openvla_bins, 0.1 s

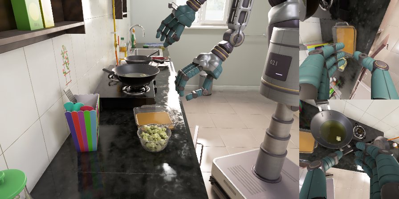R 96 -366 1302, -60 67 45, -19 -66 73, 49, tips 0 -40 232, 37 38 235, 0 38 235, -37 37 235. L 185 -36 1095, -62 75 24, 77 52 37, 33, tips 0 32 232, 37 -30 235, 0 -29 234, -37 -29 235. Camera 579, 1 -91 -40

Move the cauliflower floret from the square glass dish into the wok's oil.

128 128 128 128 128 128 62 128 128 128 128 128 128 128 128 128 128 128 128 128 128 128 128 128 128 42 128 128 128 128 128 128 128 128 128 128 128 128
